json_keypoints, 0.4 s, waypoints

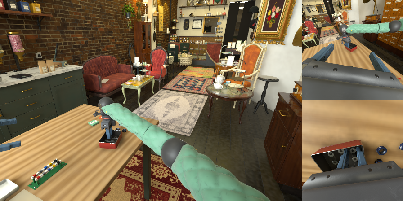R 1022 -2 20, 0 0 -100, 93 -37 0, 24. L 765 328 266, 44 -88 -16, -87 -37 -33, 110. Camera 145 -27 605, 89 -24 -39, -26 -96 0
{"right": {"points": [1021.9, -1.9, 139.7, 1001.1, 6.6, 19.8, 1042.2, -9.9, 19.7]}, "left": {"points": [712.6, 433.5, 285.7, 709.0, 303.3, 244.7, 821.9, 351.8, 287.4]}}

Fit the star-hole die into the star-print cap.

{"right": {"points": [1022.0, -2.3, 134.6, 1001.3, 6.1, 14.6, 1042.3, -10.3, 14.5]}, "left": {"points": [712.0, 433.4, 285.6, 708.6, 303.2, 244.8, 821.4, 351.7, 287.5]}}
